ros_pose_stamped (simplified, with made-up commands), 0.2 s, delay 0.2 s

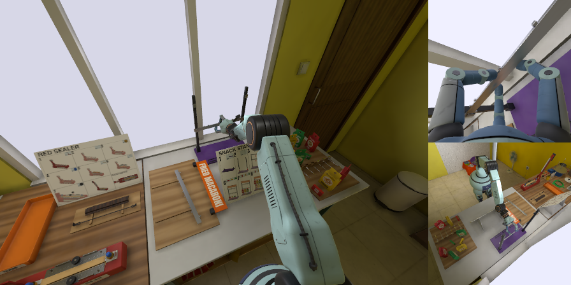R 829 -158 999, 93 1 -36, -36 -9 -93, 42, tips 0 -13 134, 33 21 146, -32 16 147. Base. Camera 47 180 1578, 70 -26 -66, -35 -94 0
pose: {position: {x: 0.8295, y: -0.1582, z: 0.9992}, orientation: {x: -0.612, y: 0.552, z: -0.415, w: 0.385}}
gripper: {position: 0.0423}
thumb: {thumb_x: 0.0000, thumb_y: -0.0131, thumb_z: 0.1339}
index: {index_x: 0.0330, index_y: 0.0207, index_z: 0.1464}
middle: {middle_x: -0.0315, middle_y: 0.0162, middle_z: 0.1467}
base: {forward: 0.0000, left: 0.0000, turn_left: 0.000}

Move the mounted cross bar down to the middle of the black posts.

pose: {position: {x: 0.8300, y: -0.1601, z: 0.9949}, orientation: {x: -0.607, y: 0.557, z: -0.409, w: 0.393}}
gripper: {position: 0.0277}
thumb: {thumb_x: 0.0000, thumb_y: -0.0101, thumb_z: 0.1329}
index: {index_x: 0.0327, index_y: 0.0174, index_z: 0.1462}
middle: {middle_x: -0.0268, middle_y: 0.0101, middle_z: 0.1453}
